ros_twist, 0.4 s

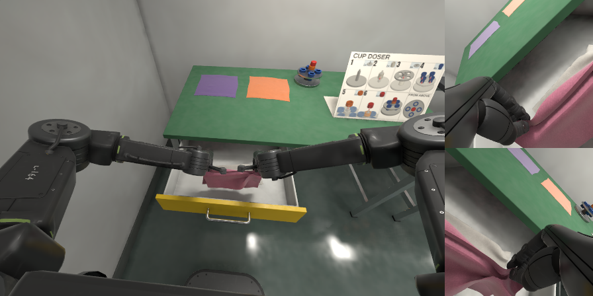R 502 -88 883, 0 0 -100, 100 -1 0, 0, tips 10 34 103, 19 41 105, 3 46 105, -10 38 102, -23 40 92. L 504 92 861, 0 0 -100, -100 1 0, 0, tips 11 -33 103, 17 -42 105, 4 -45 104, -11 -38 102, -23 -39 92. Base. Head 5 50. Camera 131 7 1441, 64 6 -77, 9 -100 0

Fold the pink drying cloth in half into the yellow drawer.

right_twist: {linear: {x: 0.007, y: -0.002, z: -0.025}, angular: {x: 0.00, y: 0.00, z: 0.02}}
right_gripper: {position: 0.000}
right_thumb: {thumb_x: 0.000, thumb_y: 0.000, thumb_z: 0.000}
right_index: {index_x: 0.000, index_y: 0.000, index_z: 0.000}
right_middle: {middle_x: 0.000, middle_y: 0.000, middle_z: 0.000}
right_ring: {ring_x: 0.000, ring_y: 0.000, ring_z: 0.000}
right_little: {little_x: 0.000, little_y: 0.000, little_z: 0.000}
left_twist: {linear: {x: 0.006, y: 0.000, z: -0.024}, angular: {x: 0.01, y: 0.00, z: 0.01}}
left_gripper: {position: 0.000}
left_thumb: {thumb_x: 0.000, thumb_y: 0.000, thumb_z: 0.000}
left_index: {index_x: 0.000, index_y: 0.000, index_z: 0.000}
left_middle: {middle_x: 0.000, middle_y: 0.000, middle_z: 0.000}
left_ring: {ring_x: 0.000, ring_y: 0.000, ring_z: 0.000}
left_little: {little_x: 0.000, little_y: 0.000, little_z: 0.000}
cmd_vel: {linear: {x: 0.000, y: 0.000}, angular: {z: 0.000}}
head: {pan: 0.00, tilt: 0.00}
